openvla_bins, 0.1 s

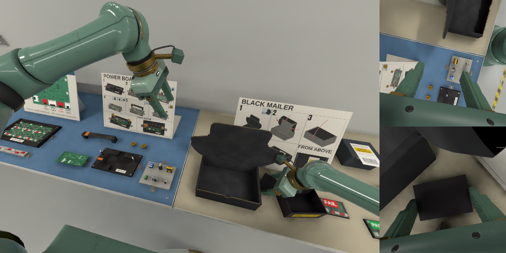R 333 242 623, -28 46 84, 68 -53 52, 83. L -71 -65 450, 27 60 75, -23 80 -56, 60. Base. Camera 633, 0 -70 -72

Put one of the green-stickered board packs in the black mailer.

129 122 115 130 132 127 175 128 128 128 128 128 128 139 128 128 128
